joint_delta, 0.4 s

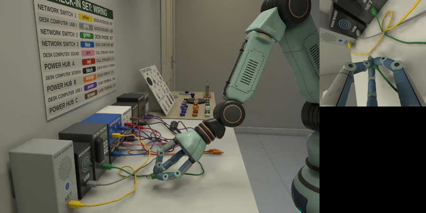R joints -30 13 129 19 -27 162, 482 266 50, 74 32 -60, -55 -23 -80, 6, tips 0 -6 144, 12 5 145, -13 4 145. Torso joints 115. Base. Camera 354 903 381, 18 -96 -22, -98 -19 -1

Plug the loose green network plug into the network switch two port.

R564371557523557477494t500504498i484494491m517494490 B500500500
